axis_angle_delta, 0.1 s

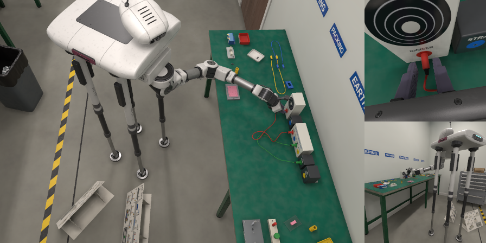R 862 386 850, 56 39 -73, 57 -82 0, 26. Base. Camera 799 -817 2375, -23 46 -86, 86 51 3

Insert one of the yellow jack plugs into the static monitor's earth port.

position: -1.3 -0.8 1.2; rotation: -0.47 0.55 0.69 7.5
base: 0.0 0.0 0.0
